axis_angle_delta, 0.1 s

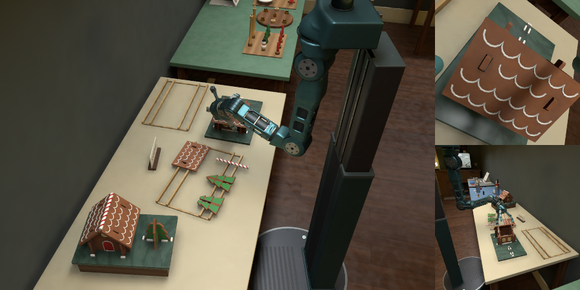R 339 -317 137, -18 -72 -67, -98 20 5, 146, tips 0 -81 153, 71 41 153, -70 41 153. Base. Camera 374 1147 1284, 0 -74 -68, -100 0 0

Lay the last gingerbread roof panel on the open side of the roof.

position: 0.7 1.3 1.0; rotation: -0.19 0.74 0.64 13.5; gripper: 14.6; thumb: 0.0 0.0 0.0; index: 0.0 0.0 0.0; middle: 0.0 0.0 0.0
base: 0.0 0.0 0.0
